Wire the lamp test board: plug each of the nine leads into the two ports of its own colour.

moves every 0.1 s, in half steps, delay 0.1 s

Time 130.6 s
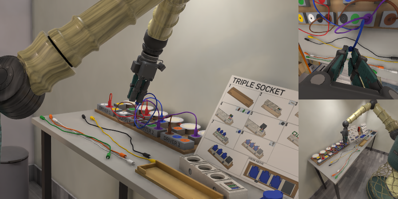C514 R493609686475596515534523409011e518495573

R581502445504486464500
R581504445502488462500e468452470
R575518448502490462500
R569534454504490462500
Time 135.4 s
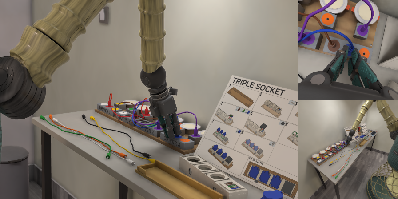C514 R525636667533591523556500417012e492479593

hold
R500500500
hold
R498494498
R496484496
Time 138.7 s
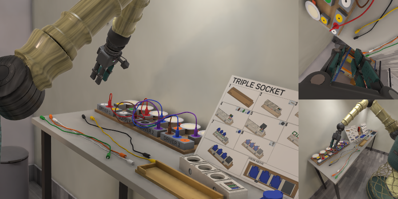C514 R452602736464576554437523426028e499493605

R463578544514522527500e546596543
R476590529516520529500e560614532
R491592514516520529500
R500588502514520527500
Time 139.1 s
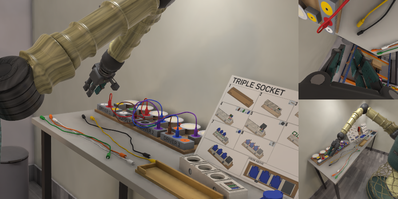C514 R445619745459562567423515438028e507511615

R502578496516520529500e583648483
R504564496516520529500e578652472
R504546496515516525500
R504530494511512519500
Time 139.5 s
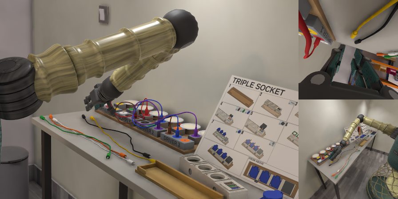C514 R446634745459547578413504451028e522540613

R502516496507508510500
R500506498
hold
hold
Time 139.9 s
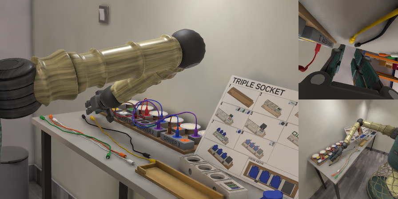C514 R447636744460541582410500456028e528554610

R502510500500500500490
R504520500
R504524500
R500524500
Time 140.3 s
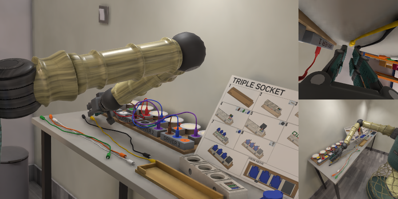C514 R447639744460541582410500456018e528556609

R498518500
R498512500
hold
hold
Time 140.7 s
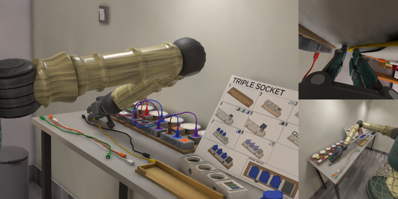C514 R447643744460541582410500456018e529560610

hold
R500502500500502500491
R500502500500502500491
R500502500500500500491
R500502500500500500494
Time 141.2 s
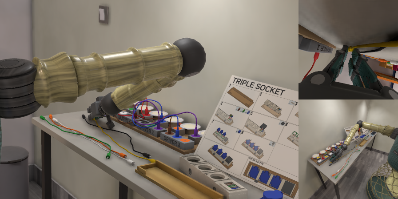C514 R447643744460540583410500457012e529560610

R500502500498500500494
R500502500498500500494
hold
hold
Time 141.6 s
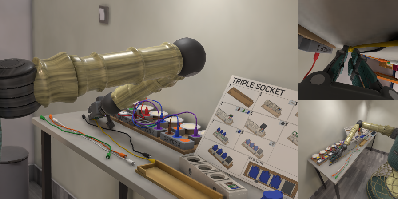C514 R447643744460540582410500456011e529560610

R500498500
R500492500500498498500
R500482502498494494500
R500472502497490488500
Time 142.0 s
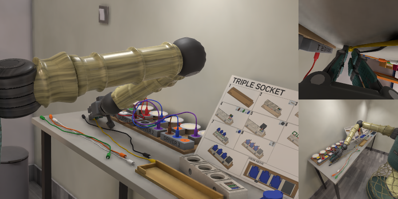C514 R447642744460541582410500456011e529560609

R500466504493484480500
R500460506492480471500
R506458506492478469500
R508460506490476469500
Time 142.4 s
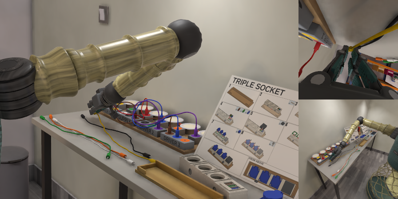C514 R448635745457549576416511446011e524544613

R510460507490476469500
R510462509492478469500
R508462508492478469500
R507462510492476469500e447434517
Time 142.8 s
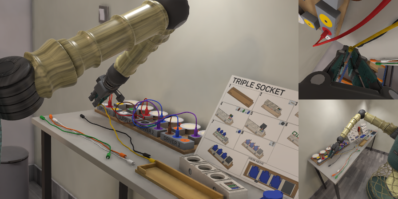C514 R450627746457563565431524432011e514524616

R510464509492476469500e451442515
R512466509492478469500e453448515
R514466507492478469500e453452515
R512468507492476469500e455460513
